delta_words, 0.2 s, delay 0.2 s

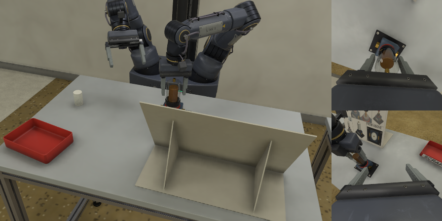R -119 471 1013, 24 64 -73, -95 0 -31, 110. L 54 554 954, 0 100 0, -99 0 -12, 66. Base. Camera 668, 3 56 83, 100 -5 0

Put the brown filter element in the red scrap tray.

R right 0 L left 1 tipaway 0 close 40 B500500500
